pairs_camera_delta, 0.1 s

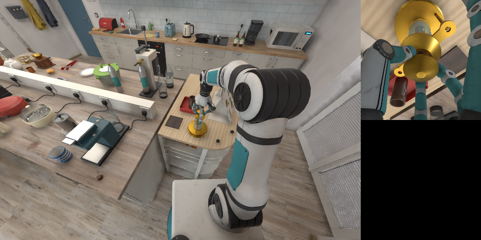R 135 -54 802, -2 65 76, -88 -37 29, 35, tips 0 -25 146, 90 -29 145, 15 20 147, -15 21 147, -98 -32 141. Base. Camera 777, 0 -65 -76

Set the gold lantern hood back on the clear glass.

position x=+0 y=+3 z=+3 rotation rx=-0.1 ry=+0.0 rz=+0.3 grip=-15 thumb thumb_x=+0 thumb_y=+11 thumb_z=-5 index index_x=+0 index_y=+0 index_z=+0 middle middle_x=-6 middle_y=-10 middle_z=-5 ring ring_x=+6 ring_y=-8 ring_z=-4 little little_x=-3 little_y=-1 little_z=-2 | base forward=+0 left=+0 turn_left=+0.0
